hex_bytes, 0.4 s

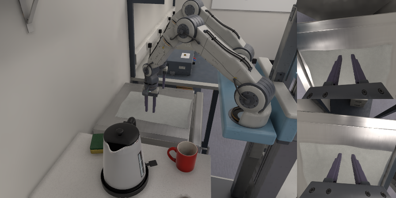R 78 668 1209, 0 100 0, 97 0 -24, 31. L 11 667 942, -1 100 0, -97 -1 24, 29. Camera 745, 0 54 84, 100 0 0

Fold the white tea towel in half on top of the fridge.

81A80E8E98008008009CC7DA7EE8EA800800800A33
